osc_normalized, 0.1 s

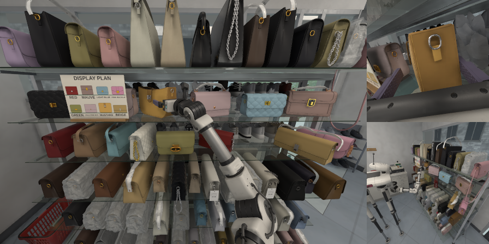R 886 87 1416, 81 58 7, 58 -82 0, 110. Base. Head 0 17. Camera 263 0 1497, 96 0 -29, 0 -100 0

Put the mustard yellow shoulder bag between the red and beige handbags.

[0.002, 0.075, -0.001, 0.000, 0.000, 0.000, -1.00, 0.000, 0.000, 0.000, 0.000, 0.000]
